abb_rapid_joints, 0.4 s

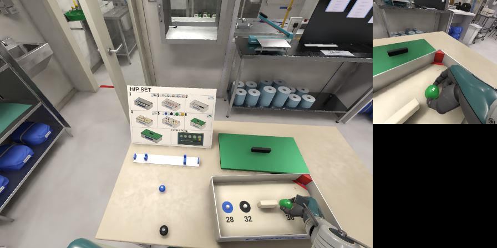R joints 23 79 -69 128 -1 -53 131, 410 -259 73, 26 35 -90, 80 -60 -1, 18, tips 15 24 124, 15 69 125, 7 45 63, -10 42 56, -22 42 51. Torso joints 772. Base. Camera 126 23 692, 63 24 -74, 36 -93 0
MoveAbsJ [23.0,79.1,-69.2,127.8,-0.7,-52.9,130.6], vmax, fine, tool0;
g_MoveTo 17.5;
Set_thumb [14.9,24.2,124.1];
Set_index [14.8,69.0,125.3];
Set_middle [6.5,44.5,62.7];
Set_ring [-9.9,42.2,55.8];
Set_little [-21.8,41.6,50.6];
Set_torso [772.3];
Set_base [0.0,0.0,0.0];

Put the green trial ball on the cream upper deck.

MoveAbsJ [23.1,79.0,-69.2,127.6,-0.6,-52.8,130.5], vmax, fine, tool0;
g_MoveTo 23.9;
Set_thumb [14.8,19.9,124.4];
Set_index [14.7,73.8,125.5];
Set_middle [6.6,44.5,62.6];
Set_ring [-10.4,41.7,56.4];
Set_little [-21.0,40.8,51.2];
